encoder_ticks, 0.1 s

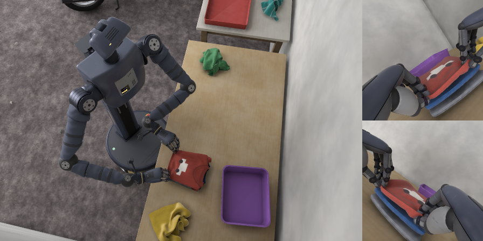R joints 16 50 -42 95 136 -24 -88, 514 -155 843, 33 55 -77, 50 59 63, 0, tips 18 39 125, 19 56 127, 3 49 125, -13 49 122, -28 51 110. L joints 42 13 -101 104 -36 -99 104, 458 -33 842, 64 -3 -77, -77 -10 -64, 0, tips 15 -40 124, 21 -52 126, 5 -51 126, -12 -49 122, -28 -51 110. Torso joints 717. Base. Camera 905 -415 2382, -32 32 -89, 74 67 -2
2231,2622,1572,3131,3596,1779,1051,0,18,39,125,19,56,127,3,49,125,-13,49,122,-28,51,110,2530,2200,899,3235,1637,921,3227,0,15,-40,124,21,-52,126,5,-51,126,-12,-49,122,-28,-51,110,717,0,0,2048

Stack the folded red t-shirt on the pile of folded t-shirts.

2249,2636,1550,3143,3584,1793,1079,19,15,27,124,21,66,126,4,64,125,-13,67,123,-28,66,109,2532,2204,906,3247,1652,924,3219,18,15,-27,124,21,-67,126,5,-63,125,-13,-68,123,-28,-67,110,717,0,0,2048
